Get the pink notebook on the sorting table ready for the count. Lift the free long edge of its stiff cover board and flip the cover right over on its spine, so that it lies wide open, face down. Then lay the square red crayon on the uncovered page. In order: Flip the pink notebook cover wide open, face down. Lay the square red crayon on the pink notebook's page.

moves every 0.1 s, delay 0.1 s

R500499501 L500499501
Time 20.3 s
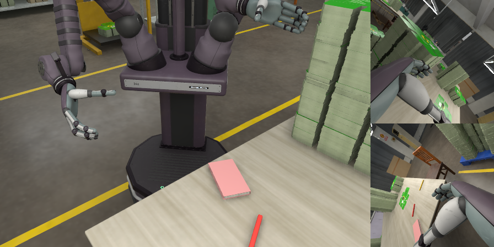C535 R443611428596514474470543414114t515476637i521609641m504609641r487610636l472611618e408520521 L566555456506511401400496494114t515524637i521391641m504391641r487390636l472389618e577513578

Lm500502500
Li498500500m500520499r500512501l500503502
Li496500500m500552482r501549491l498528508
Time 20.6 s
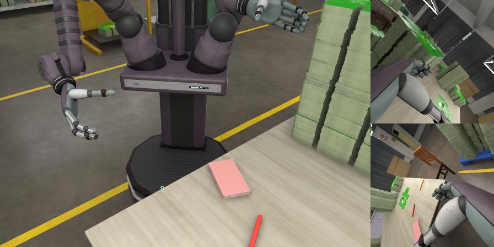C535 R443611428596513474470543414114t515476637i521609641m504609641r487610636l472611618e408520521 L566555456506511401400496494114t515524637i521391641m504391640r487390636l472389618e577513578

Li495500500m502564459r502570464l501567494
Li496500500m503546445r503556438l505573459
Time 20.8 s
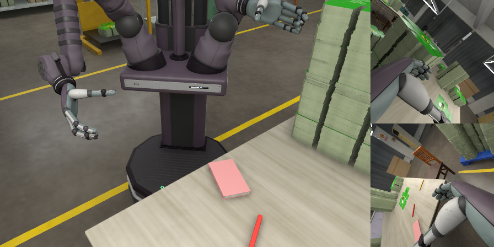C535 R443611428596514474470543414114t515476637i521609641m504609641r487610636l472611618e408520521 L566555456506511401400496494105t515524637i519391641m504419636r488412636l471399623e577513578

Lr502525453l506541441
Lr502504475l504509459
